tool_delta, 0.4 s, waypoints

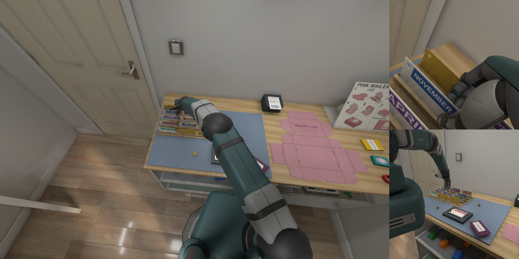R -119 804 655, -21 98 -3, -14 0 99, 15, tips 15 32 124, 21 62 125, 4 62 125. Base. Head 26 57. Camera 875, 0 84 54, 100 0 0

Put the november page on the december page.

R500500500500500502489t500505500i500495500m500495500 B500500500 E499500
